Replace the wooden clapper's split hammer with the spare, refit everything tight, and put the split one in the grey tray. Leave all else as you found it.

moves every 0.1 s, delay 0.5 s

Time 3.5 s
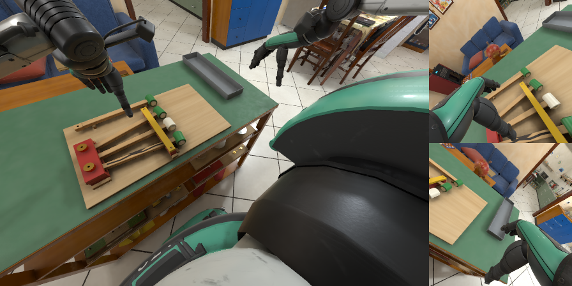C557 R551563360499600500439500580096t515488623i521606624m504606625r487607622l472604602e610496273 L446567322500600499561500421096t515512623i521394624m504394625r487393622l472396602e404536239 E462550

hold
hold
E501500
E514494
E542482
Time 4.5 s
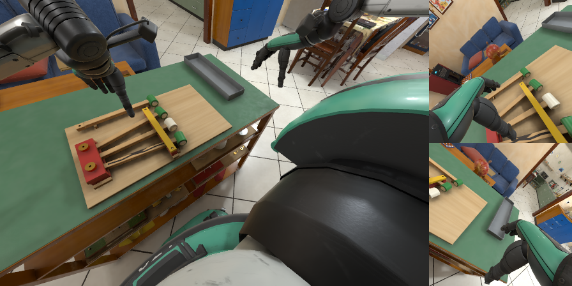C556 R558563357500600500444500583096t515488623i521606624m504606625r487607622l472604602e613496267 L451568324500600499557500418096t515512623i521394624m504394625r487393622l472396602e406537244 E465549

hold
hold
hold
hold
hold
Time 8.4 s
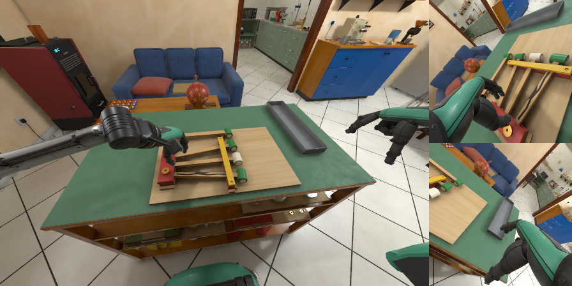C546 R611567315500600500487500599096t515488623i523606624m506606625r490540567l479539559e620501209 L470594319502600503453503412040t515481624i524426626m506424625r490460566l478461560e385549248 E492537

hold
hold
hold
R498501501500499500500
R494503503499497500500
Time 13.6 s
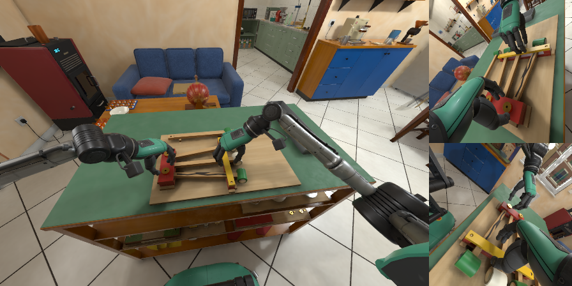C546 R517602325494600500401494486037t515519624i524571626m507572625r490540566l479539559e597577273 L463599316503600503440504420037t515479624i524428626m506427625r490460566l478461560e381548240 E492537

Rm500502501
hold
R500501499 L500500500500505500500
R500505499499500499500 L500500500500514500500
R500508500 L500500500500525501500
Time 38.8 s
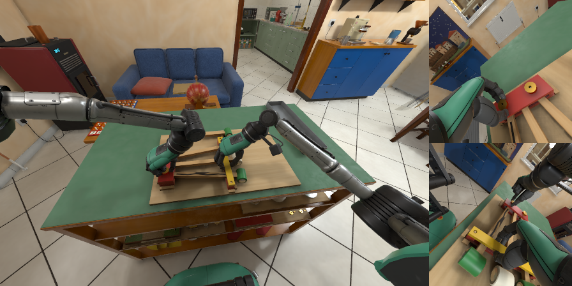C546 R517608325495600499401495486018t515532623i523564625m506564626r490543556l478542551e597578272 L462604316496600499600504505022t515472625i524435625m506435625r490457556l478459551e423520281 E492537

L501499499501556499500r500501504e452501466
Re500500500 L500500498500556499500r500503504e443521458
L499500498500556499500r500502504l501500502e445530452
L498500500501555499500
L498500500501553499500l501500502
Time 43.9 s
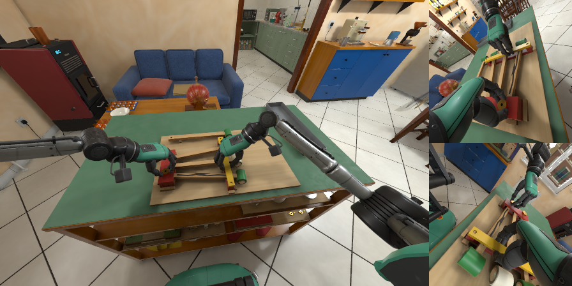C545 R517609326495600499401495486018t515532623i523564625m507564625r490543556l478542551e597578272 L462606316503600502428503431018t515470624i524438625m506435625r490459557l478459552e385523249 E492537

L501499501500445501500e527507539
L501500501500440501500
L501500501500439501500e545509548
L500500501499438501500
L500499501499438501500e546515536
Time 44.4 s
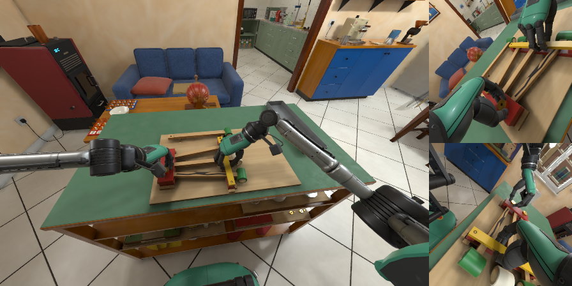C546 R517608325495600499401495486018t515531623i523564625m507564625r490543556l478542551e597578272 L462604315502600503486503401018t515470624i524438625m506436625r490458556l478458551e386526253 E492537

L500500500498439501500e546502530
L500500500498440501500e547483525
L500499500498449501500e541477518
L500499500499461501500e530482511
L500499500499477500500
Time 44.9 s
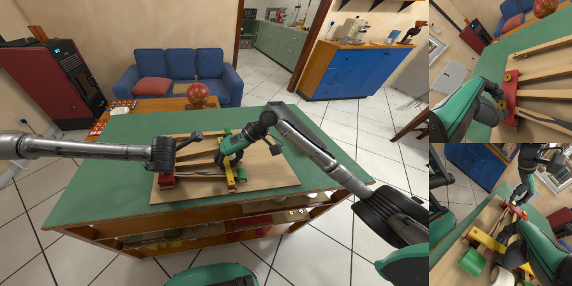C546 R517608325495600499401495486018t515532623i523564625m507564625r490543556l478542551e597578272 L462605316498600503582503443018t515471624i524439625m506436625r490458556l478458551e407532274 E492537

L501499499499491500500
L501499499499498500500e503498501
Le501498500
hold
hold
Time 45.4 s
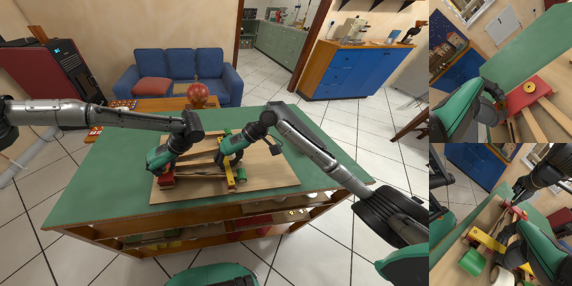C546 R517608325495600499401495486018t515532623i523564625m507564625r490543556l478542551e597578272 L462604316496600500598504518018t515470624i524439625m506436625r490458556l478458551e423524282 E492537

hold
L501500500
hold
hold
Lt501491498i499504499m500505498r500499500
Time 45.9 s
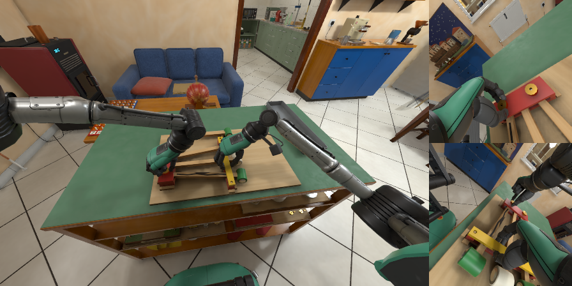C546 R517608325495600499401495486018t515531623i523564625m507564625r490543556l478542551e597578272 L462604316496600499598504520018t515470624i524438625m506436625r490458556l478458551e424524282 E492537

L501500500500502500500t500498500i500501500m500501500r500499500
L501498500500510500500t500501500i500499500m500499500r500501500
L501497500500521500500t500502500i500499500m500499500r500501500
L501496500500535500500t500502500i500499500m500499500e489484493
L500496499500547500500t500503500i500498500m500498500e481479488
L500497499500554500500t500507500i500492500m500494500r500501502l500501501e474478483
L500498498500555500500t500506500r500503503l501503503
L500499498501555499500r500501506l500501504e466484474
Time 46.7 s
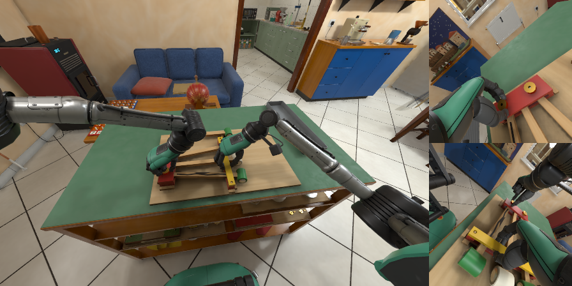C546 R517608325495600499401495486018t515531623i523564625m507564625r490543556l478542551e597578272 L462604316496600499600504505022t515472624i524436625m506433626r490458556l478458551e423523281 E492537

L500500498500554499500i499498500l500501503e456500469
Rt501510498m499495499 L500499499500554499500r500500503l500499504e446520460
L498500499501554499500r500500502l501501504e446529454
L498501499501554499500r500500502l501501504e454526453
L498499500501552499500r500500502
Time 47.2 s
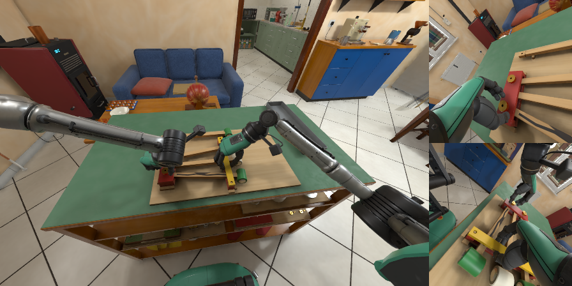C545 R517608325495600499401495486018t515531623i523564625m507564625r490543556l478542551e597578272 L463603316498600502563503422036t515478624i524429625m506428626r490461560l478460554e409513272 E492537

L498499500501543499500r500500502
L499499501501533499500
L499500501500527499500
L498500501499526499500
L498499502500525499500e502496502
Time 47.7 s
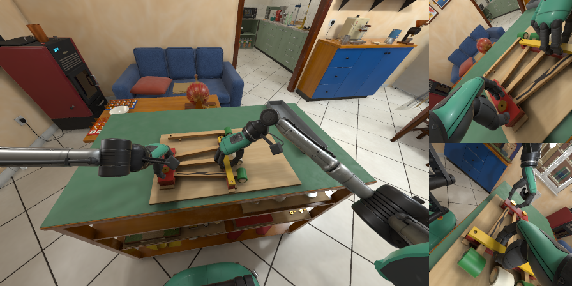C546 R517607325495600499401495486018t515531624i523564625m506564625r490543556l478542551e597578272 L463603315501600502462502407037t515479624i523428625m506427626r490460565l479461559e387522252 E492537

L499499503501524500500e497512501
L499500501501525500500e495526500
L499502499500525500500e494532499
L499499501500529500500e498532503
L498500500499540501500
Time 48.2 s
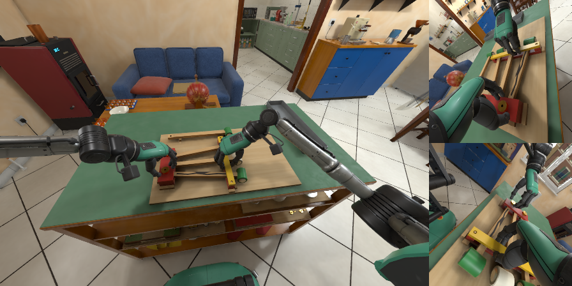C546 R517608325495600499401495486018t515531624i523564625m506564625r490543556l478542551e597578272 L463603315503600501426503433037t515479624i523428625m506427626r490460566l479461560e386518249 E492537

L499501500499551500500
L501499502500555499500
L501500501500556499500
L500501501500556500500e538505539
L500503501500551501500
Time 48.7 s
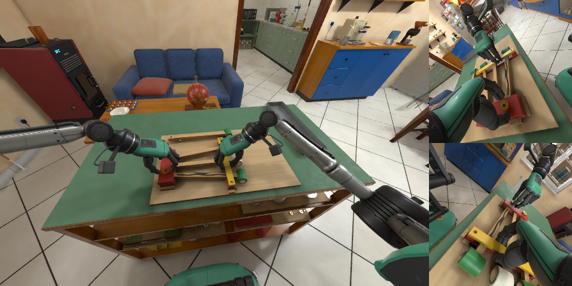C545 R517608325495600499401495486018t515531624i523564625m506564626r490543556l478542551e597578272 L462604316503600499402503481037t515479624i523428625m506427626r490460566l479461560e386532252 E492537

L500504501500541502500
L500503501500528502500
L500501500500514502500
hold
L499500500
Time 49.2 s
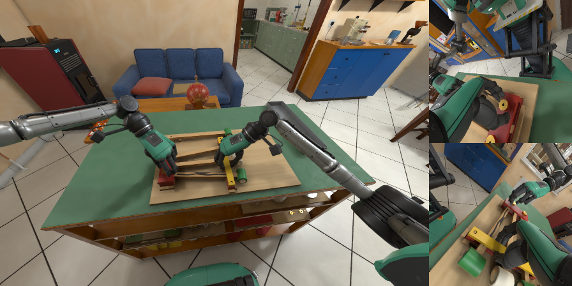C546 R517608325495600499401495486018t515531624i523564625m506564626r490543556l478542551e597578272 L462603316504600496429505571037t515479624i523428625m506427626r490460566l479461560e402538271 E492537

hold
hold
hold
L500500501
hold
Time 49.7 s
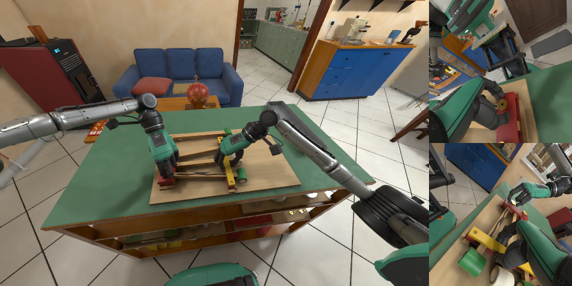C546 R517608325495600499401495486018t515531624i523564625m506564626r490543556l478542551e597578272 L462604316501600495450505586037t515479624i523428625m506427626r490460566l479461560e408538275 E492537

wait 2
L499500499t500496500i500505500m500505499
L499500498500500499500t500490500i500510500m500511499
Lt500497500i500501500m500502500e498497499
Lt500492499i500503499m500503499r500499499l500500498
L500500500500497500500t501489497i499505498m500505498r500500497
L500500500500492500500t501486496i499508498m500508497l501500497
L500500499500482500500r500500497
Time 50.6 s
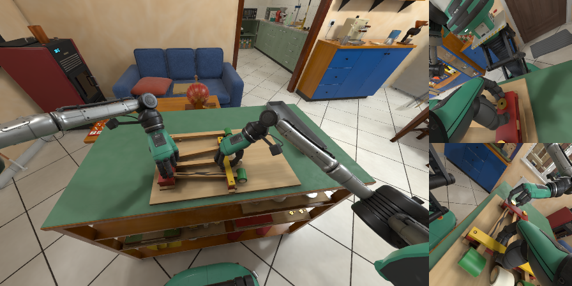C546 R517608325495600499401495486018t515531624i523564625m506564626r490543556l478542551e597578272 L462605316501600495450505586032t515477624i523431626m506430625r490460566l479461560e408539275 E492537

L500499499500471500500r500500497l501499497
L500499499501457500500t501493498i500503499m499505499r500500497e468496474
L500500499501447500500r500500497l500500498
L500499499501442499500t501492498r500500497l500500498e462492458
L500499499500442499500t501490497i499504499m500506498l500500498
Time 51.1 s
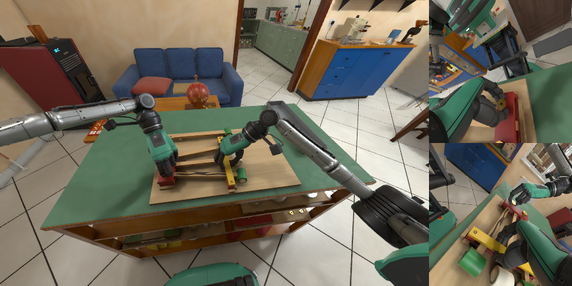C546 R517608325495600499401495486018t515531624i523564625m506564626r490543556l478542551e597578272 L462604316502600496443505582019t515469623i523436625m507435624r490460563l479461557e405538273 E492537

L501499500500450499500t501488497i499505499r500499498l500499498
L501499500501459499500t501487497m500507498e486483477
L501499500501463500500i499506499r499499499l500499499
L501499500500466500500t501486496m500507498r499499499l500499499e497477492
L501499500500469499500m500508497
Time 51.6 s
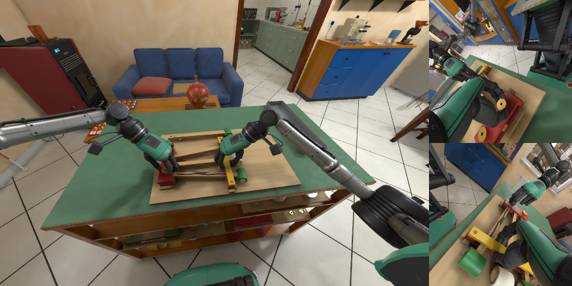C545 R517608325495600499401495486018t515531624i523564625m506564626r490543556l478542551e597578272 L462605316503600499400503509020t515470623i524436624m506435625r491460558l479460553e388535255 E492537

L501500500500471499500
L501500499500471500500t502486496r500498499
L501500499499467500500
L501500500499462500500e503509508
L501500500500458501500
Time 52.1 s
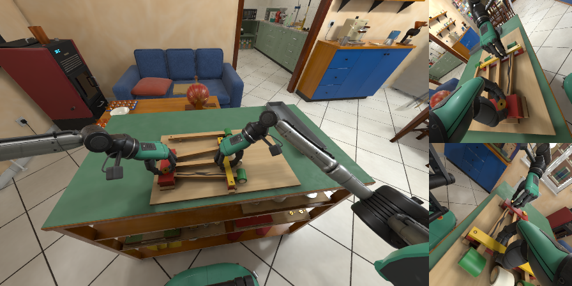C546 R517608325495600499401495486018t515531624i523564625m506564625r490543556l478542551e597578272 L462605315503600502419503442019t515470624i524437625m506435625r490459556l478459551e383525248 E492537

L501500501500451501500e518506530
L500500501500444501500t504487496
L500500501500441501500e538507547
Rt500510497m500495498 L500500501499440501500
L500500501499440501500
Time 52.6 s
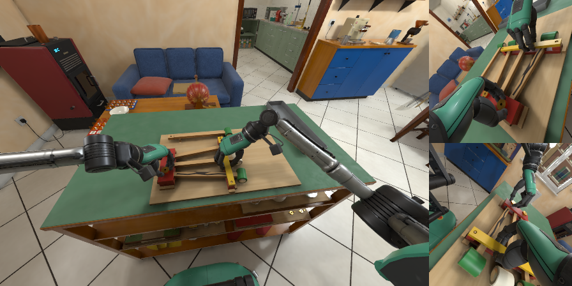C546 R517608325495600499401495486018t515531624i523564625m506564626r490543556l478542551e597578272 L462604315502600502466503406019t514469624i524437625m506435625r490457556l478459551e385528250 E492537

L500500501499440502500e546509535
L500500500498440502500e549488531
L500500500498441501500e548473525
L500499500499450501500e540474517
L500499500499463501500e526483509
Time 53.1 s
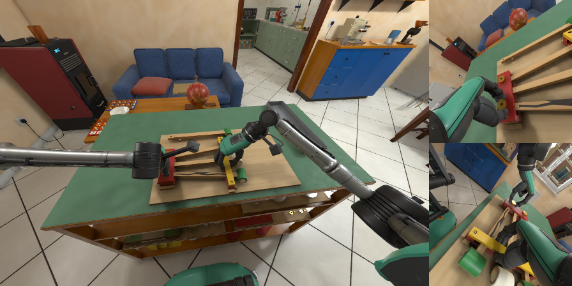C546 R517608325495600499401495486018t514531624i523564625m506564625r490543556l478542551e597578272 L462604316499600503569503428019t516470624i524437625m506436625r490457556l478459551e402534271 E492537

L500499499498479500500e516491505
L500499499498491500500
Lt502487497i499504499m499506498
Lt502490497i499502499m500505498
Lt501492498m500504498
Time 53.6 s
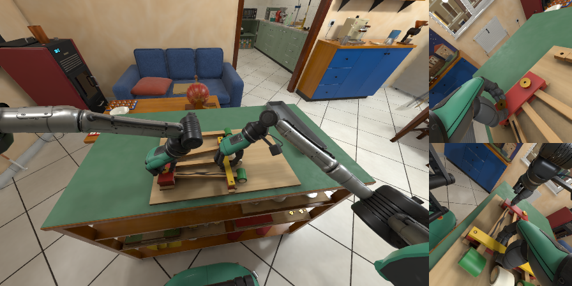C546 R517608325495600499401495486018t514531624i523564625m506564625r490543556l478542551e597578272 L462604316496600500599504512019t515470624i524437625m506436625r490457556l478459551e422525282 E492537

L500500500t500496499i500501500m500502499
L499500500500501500500t499500500i500501500m499500500
L499499500500508500500t500501500i500499500m500499500
L500497500500518500500t500501500i500498500m500498500
L500496499500533500500t501502500i500497500m501497500
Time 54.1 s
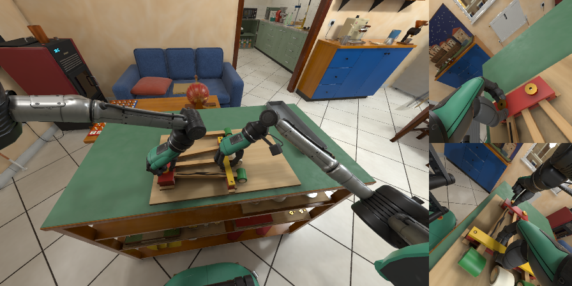C546 R517608325495600499401495486018t514531624i523564625m506564625r490543556l478542551e597578272 L462604316496600498598505519019t516470624i523437625m506436625r490457556l478459551e424524282 E492537

L500496499500548500500t500504500i500495500m500496500e481479488
L501497499500556500500t500507500i500494500m500494500r500501502l501502503e474477483
L501498498500558500500t499505500i500495500r500502506l500502505
L501499498500558499500r500502505l500501504e464484473
L500500498500558499500r500503504l500500502e451503466
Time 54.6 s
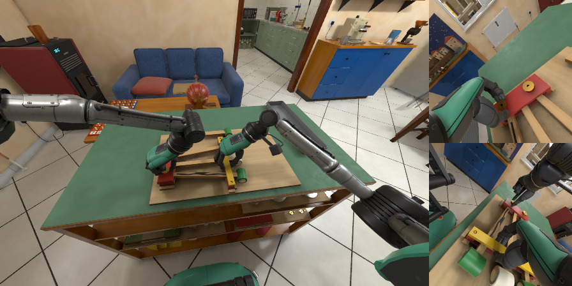C546 R517608325495600499401495486018t514531624i523564625m506564625r490543556l478542551e597578272 L462604316496600499600504493025t516473624i523434625m506433625r490457556l478459551e421521281 E492537

L500499499500558499500r500502503l501500502e441523456
L498499499501557499500r500501503e445526451
L498499499501555499500l500500502
L499499499501551499500l500500502
Re500500501 L500500500501544498500r500499501e491488481
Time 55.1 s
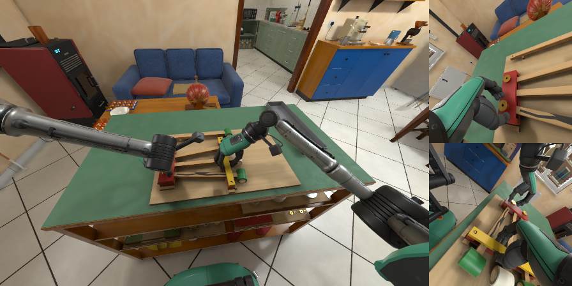C546 R517608325495600499401495486018t514531624i523564625m506564625r490543556l478542551e597578272 L462603316498600502544503410037t515479624i523428625m506427625r490460561l478460555e403514269 E492537

L499499502501533498500r500499501
L499499503500524499500r500499501l500500501
L499499502500520499500e510481505
L499499502500519500500r500500501e504494503
L499500501500520500500e493517498
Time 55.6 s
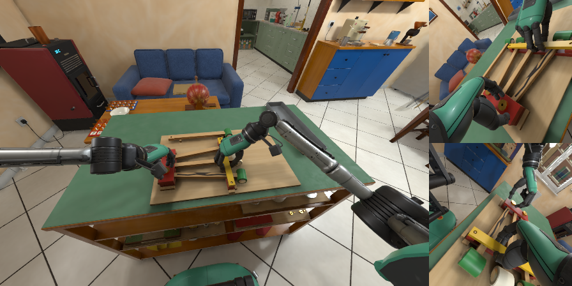C545 R517608325495600499401495486018t514531624i523564625m506564625r490543556l478542551e597578272 L463604315501600503447503415037t515479624i523428625m506427625r490460565l478461559e386518251 E492537

Re500500500 L499500501500524500500e486537495
L498500500500529500500e488545497
L498500500500532500500e495542503
L499500500500536500500e502535509
L500500501500545500500
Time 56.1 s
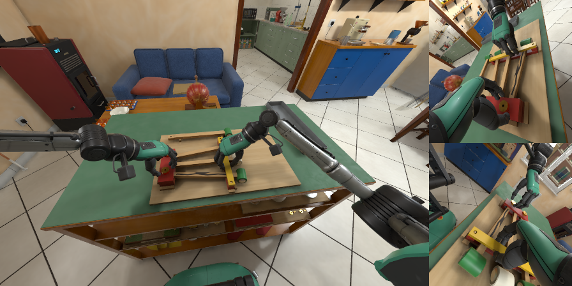C546 R517608325495600499401495486018t514531624i523564625m506564625r490543556l478542551e597578272 L462603316503600502422503437037t515479624i523428625m506427625r490460566l478461559e388514251 E492537

L500501501500554500500
L501502501500558499500e533510541
L501503501500555500500
L501503501500544501500
L500502501500530501500
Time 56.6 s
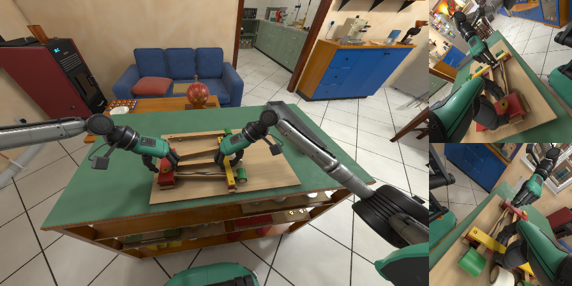C545 R517608325495600499401495486018t514531624i523564625m506564625r490543556l478542551e597578272 L462603316503600499400503496037t515479624i523428625m506427625r490460566l478461559e387533255 E492537

L499501501500515501500
hold
Rt501511497
hold
L500500499t500496500i500503500m500504500
